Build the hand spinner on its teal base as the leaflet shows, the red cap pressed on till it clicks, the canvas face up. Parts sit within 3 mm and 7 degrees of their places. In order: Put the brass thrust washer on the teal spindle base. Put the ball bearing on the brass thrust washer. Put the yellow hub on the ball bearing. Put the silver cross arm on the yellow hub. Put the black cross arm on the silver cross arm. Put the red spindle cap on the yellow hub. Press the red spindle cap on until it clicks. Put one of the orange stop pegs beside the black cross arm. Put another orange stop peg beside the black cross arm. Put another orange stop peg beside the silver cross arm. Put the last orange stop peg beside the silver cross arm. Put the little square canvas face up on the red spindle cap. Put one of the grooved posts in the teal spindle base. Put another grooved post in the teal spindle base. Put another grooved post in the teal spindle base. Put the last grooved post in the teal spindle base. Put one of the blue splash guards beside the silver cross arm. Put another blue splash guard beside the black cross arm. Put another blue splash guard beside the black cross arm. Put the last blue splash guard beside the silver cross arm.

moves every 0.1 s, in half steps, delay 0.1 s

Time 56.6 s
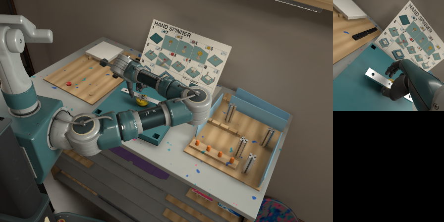C543 R484693480505600498545500589036t515521624i523572625m506572625r490540565l479539558e536642407

R478456555501462502500r500500501
R470470581501446502500
R465484594501436502500
R465496599501434502500
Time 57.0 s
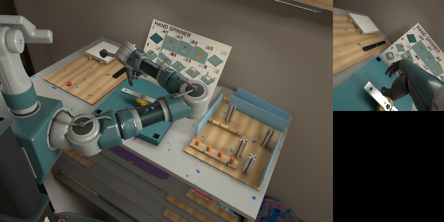C543 R479685494504600500516500599036t515521624i523572625m506572625r490540566l478539560e534639410

R465504599501434502500e475508552
R465510599502432504500e467510560
R463516599502432504500
R463522599501432502500
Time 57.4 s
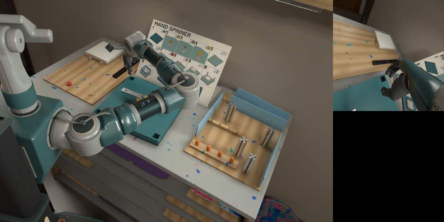C543 R472686515502600500468501595036t515521624i523572625m506572625r490540566l478539560e528640422

R466528596501436502500
R468534591501440502500
R470540581501444502500
R472546565500452500500
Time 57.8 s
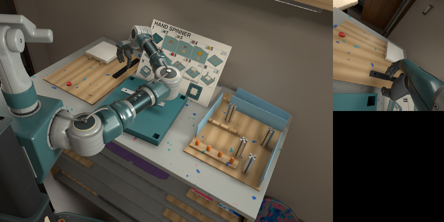C543 R465693535500600500429501571036t515521624i523572625m506572625r490540566l478539560e514647440

R477550552500462500500
R486546532502476499500
R494538511502490499500
R500520500502498499500
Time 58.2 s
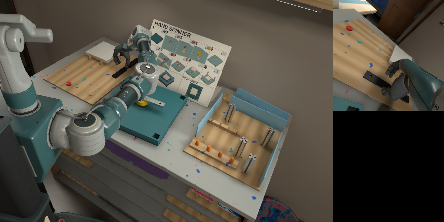C543 R461702545500600499414500552036t515521624i523572625m506572625r490540566l478539560e495655454

hold
hold
hold
hold
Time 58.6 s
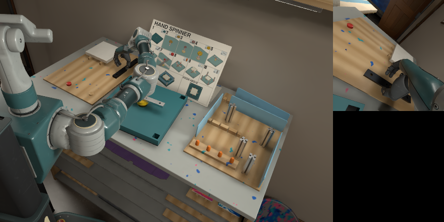C543 R462704545500600500414500552036t515521624i523572625m506572625r490540566l478539560e494656454

hold
R498498496
hold
hold
R497508497
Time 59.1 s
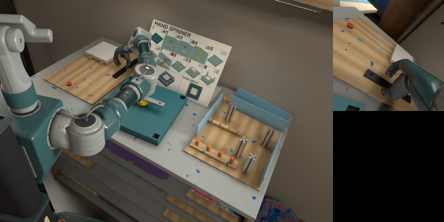C543 R462704545500600500414500552036t515521624i523572625m506572625r490540566l478539560e494656454

R497518497
R497526497
R498526496
R498522496
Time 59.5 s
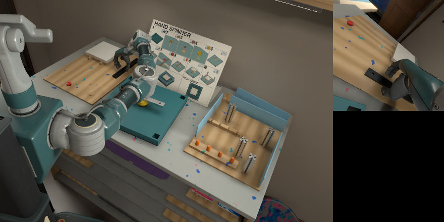C543 R461708545500600500414500552036t515521624i523572625m506572625r490540566l478539560e493658454

R498514496
hold
hold
hold
hold
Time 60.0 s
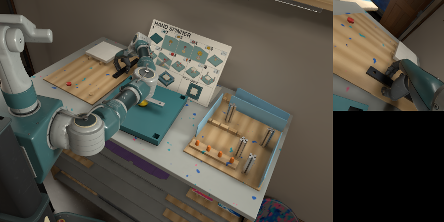C543 R462711545500600500414500552036t515521624i523572625m506572625r490540566l478539560e493660454

Rt500504500i500496500m500496500
hold
Rt500504500m500496500
Rt500504500i500496500m500496500
Rt500504500i500496500m500496500
